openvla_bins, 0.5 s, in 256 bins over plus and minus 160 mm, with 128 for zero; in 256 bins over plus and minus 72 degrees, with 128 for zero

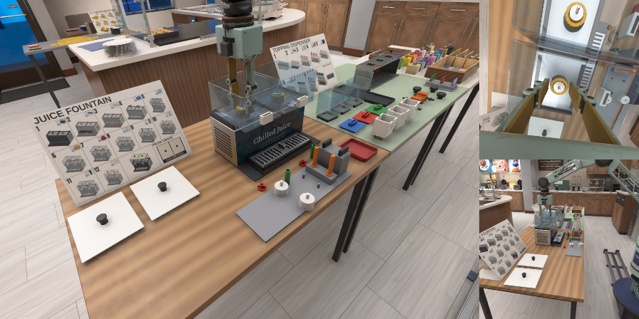R 10 -191 828, 6 79 61, 68 42 -60, 57. Base. Camera 558, -6 -79 -61

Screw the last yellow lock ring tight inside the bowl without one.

128 128 128 123 66 80 82 128 128 128
